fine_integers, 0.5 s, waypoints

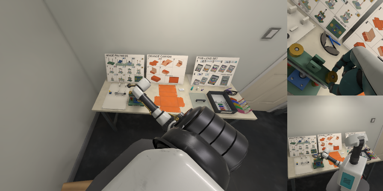R 468 -404 131, 0 1 -100, 77 -64 -1, 11, tips 11 28 124, 16 64 125, 7 44 66, -9 40 59, -21 40 53. Base. Head -41 51. Camera 47 -55 763, 47 -42 -78, -66 -75 0
46810,-40389,13081,-28341,-13344,-11,1121,1065,2789,12362,1553,6405,12474,676,4414,6647,-939,4005,5885,-2102,4008,5328,0,0,0,-7227,8882

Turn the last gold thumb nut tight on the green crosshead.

46790,-40216,13077,-31277,2968,-16,0,1302,3402,12312,1553,5888,12384,676,4414,6347,-1042,4111,5661,-2102,4108,5128,-37,49,-11,-7220,8878
